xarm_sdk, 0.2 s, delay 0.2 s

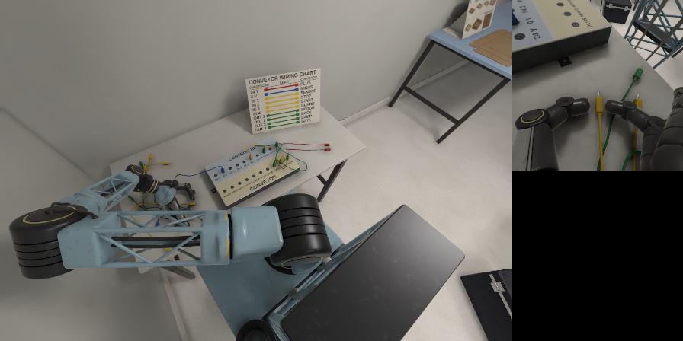R 511 151 12, -51 -51 -69, -77 64 9, 24, tips 0 -25 158, 30 125 157, 0 22 160, -30 125 156. Base. Head -37 58. Camera -5 162 967, 43 -32 -85, -60 -80 0
arm.set_servo_cartesian([510.7, 151.3, 12.5, 172.5, -45.9, -124.4])
arm.set_gripper_position(132)
arm.move_thumb(0.0, -24.8, 157.8)
arm.move_index(30.3, 124.6, 156.8)
arm.move_middle(0.0, 22.3, 160.3)
arm.move_ring(-30.3, 125.3, 156.2)
base.move(0.0, 0.0, 0.0)
head.move(-37.0, 57.8)

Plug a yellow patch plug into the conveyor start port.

arm.set_servo_cartesian([510.4, 151.7, 6.1, 172.9, -45.9, -124.5])
arm.set_gripper_position(69)
arm.move_thumb(0.0, -19.8, 157.8)
arm.move_middle(0.0, 15.6, 160.3)
arm.move_ring(-30.3, 124.3, 157.2)
